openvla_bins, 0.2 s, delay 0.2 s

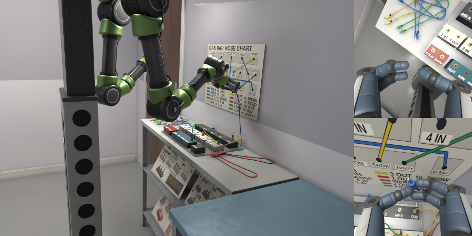R 294 -138 1390, 75 45 49, 52 6 -85, 0, tips 0 -7 128, 12 13 132, -12 2 128. L -100 -116 1582, -7 83 56, 78 39 -48, 16, tips 0 17 129, 12 -16 131, -12 -16 130. Base. Camera 1334, 3 -97 -24

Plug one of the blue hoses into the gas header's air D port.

135 115 133 157 149 140 1 128 128 128 128 128 128 128 127 128 128 128 128 128 128 128 32 128 128 128 128 128 128 128 128 128 128 128 128
